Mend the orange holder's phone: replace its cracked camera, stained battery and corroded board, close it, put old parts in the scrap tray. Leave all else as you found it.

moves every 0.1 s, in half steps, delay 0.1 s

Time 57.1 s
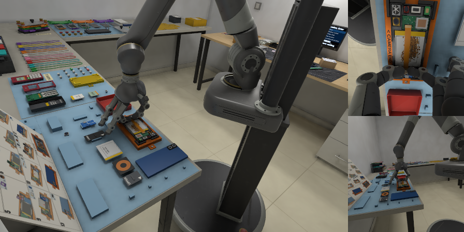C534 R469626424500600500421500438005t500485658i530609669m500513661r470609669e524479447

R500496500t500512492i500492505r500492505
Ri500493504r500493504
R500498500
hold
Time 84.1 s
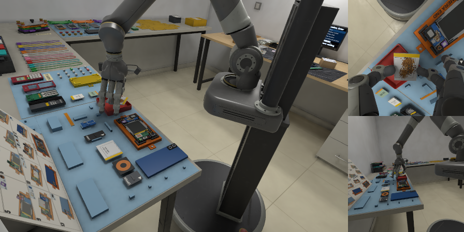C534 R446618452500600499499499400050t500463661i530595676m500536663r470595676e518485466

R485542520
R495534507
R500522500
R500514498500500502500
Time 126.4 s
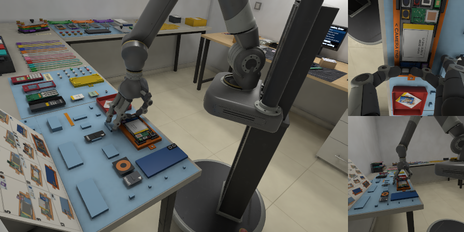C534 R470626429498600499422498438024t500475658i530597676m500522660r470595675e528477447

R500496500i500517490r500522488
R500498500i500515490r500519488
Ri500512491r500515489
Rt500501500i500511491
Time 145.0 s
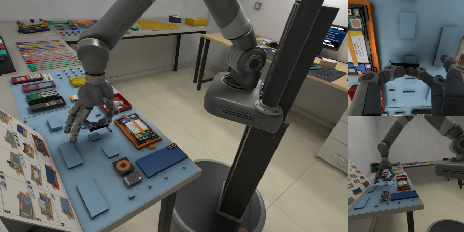C534 R446620405496600497421495438000t500488658i530595676m500509661r470595676e518484438

R571498573503500496500
R567502570
R560506563
R544514547
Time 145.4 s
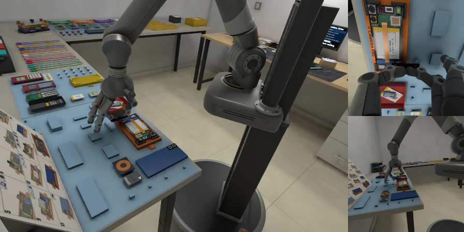C534 R461620420497600498422497438000t500488658i530595676m500509661r470595677e527477445

R526522528
R512522512503500496500
R504516503
R500512500
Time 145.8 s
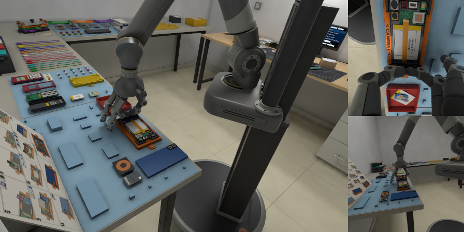C534 R466624425499600499422498438000t500488658i530595676m500509661r470595677e526478445

R498510500
R500508500
R500508500
R500512500
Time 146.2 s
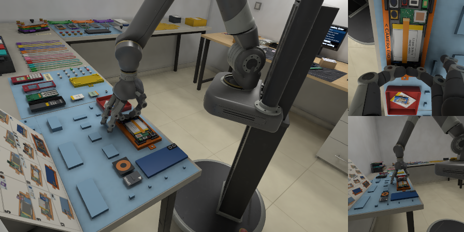C534 R466625425499600499421498438000t500488658i530595676m500509660r470595677e525479445

R500514500
R502516500
R502518502
R502516502
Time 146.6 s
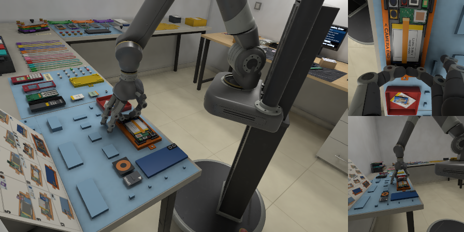C534 R466626425498600499421498438000t500487657i530595676m500509660r470595677e525479445

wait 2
R502512502t500504498m500492496
R502508502t500500501m500499500
R502504502500500500500t500498500m500501500
R502502500t500497500m500503500
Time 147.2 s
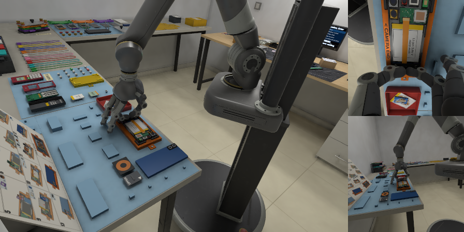C534 R466626425498600499422498438000t500487657i530595676m500509659r470595677e525479445

R500500500t500495500m500504500
R500498500t500493501i500508496m500507501r500508496
R500494500t500493501i500516491m500507501r500517491
R500490500t500496501i500517490m500504501r500521487
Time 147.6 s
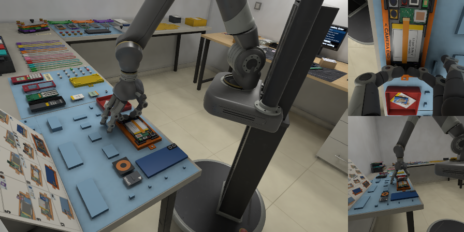C534 R466625425498600499421498438011t500481657i530602672m500515660r470603673e525479445

R500484500t500500501i500516490r500518487
R500480498t500501501i500512491r500510492
R505476480i500510492r500509493
R510476457i500508494
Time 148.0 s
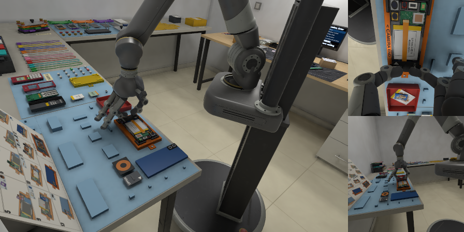C534 R467621424498600499421498438013t500481658i530619661m500517660r470618663e528477445

R516482430
R523492408r500504496
R524498400498500502500
R524500400
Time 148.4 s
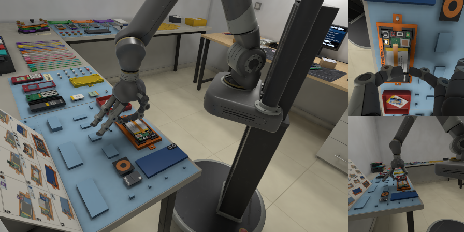C534 R471619405498600498421497438013t500481658i530625657m500517660r470623658e530476438

R524500400
R524500398
R524500398
R522500400498500502500
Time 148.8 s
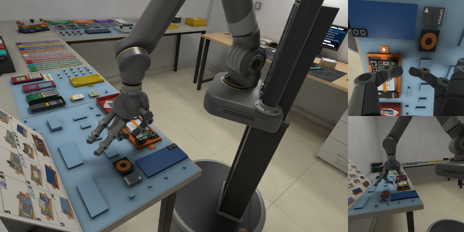C534 R475619383497600498421497438013t500481658i530624657m500517660r470625657e530479428

R524500400
R524502400
R523510408498498502500
R519518420
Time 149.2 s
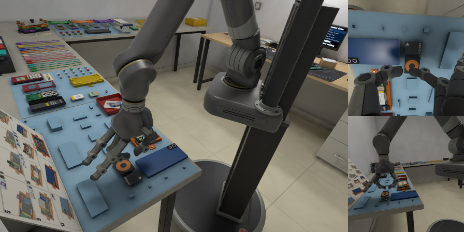C534 R480620361497600498422496438013t500481658i530624657m500517660r470625657e529483418

R513526449
R505528478
R501518496
R500508500
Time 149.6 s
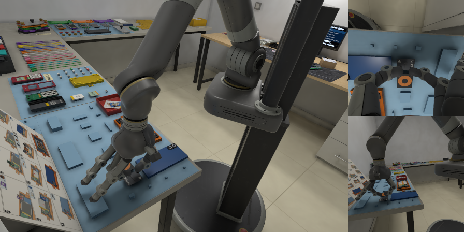C534 R482625354496600497422496438013t500481658i530624657m500517660r470625657e527487412

hold
hold
hold
hold
R500508502500502500500
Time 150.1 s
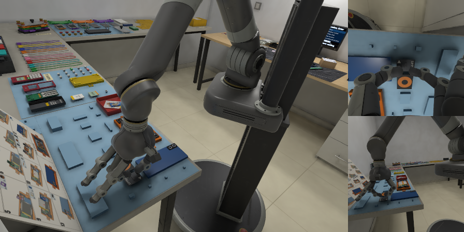C534 R482625354496600497422495438013t500481658i530624657m500517660r470625657e527487412

R500516502
R500516500
R500514500
R500512500
